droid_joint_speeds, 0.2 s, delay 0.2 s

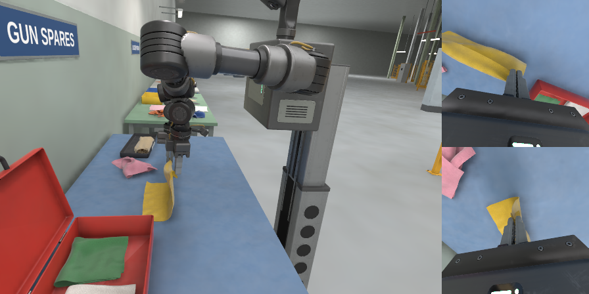R joints 86 19 -113 111 -63 -14 88, 442 -118 918, 4 9 -100, -100 0 -4, 4. L joints 96 18 -115 124 -63 -11 22, 404 117 975, 4 -9 -100, -17 98 -9, 2. Torso joints 840. Base. Camera 399 973 1351, -15 -94 -32, -99 13 7

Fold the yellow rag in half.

[-0.12, -0.02, -0.17, 0.09, 0.17, -0.25, 0.05, 1.00, -0.20, -0.14, -0.22, 0.08, 0.10, -0.36, 0.16, 1.00, 0.002, 0.000, 0.000, 0.00]
